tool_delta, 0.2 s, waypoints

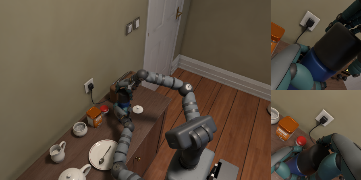R -33 905 928, 0 100 -1, -86 0 51, 92, tips 15 -5 125, 21 106 124, 4 99 125, -13 99 122, -28 99 105. L -29 997 942, 33 27 91, 94 1 -34, 60, tips 16 -11 124, 22 -84 125, 5 -86 125, -12 -89 122, -27 -89 109. Camera 1145, 3 68 73, 100 -4 0

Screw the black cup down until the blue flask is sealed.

R499499500500499452499t500500500i500497501m500500500r500501500l501501499 L500500501500500500485t504447481i499530495m499516497r500508500l500500500
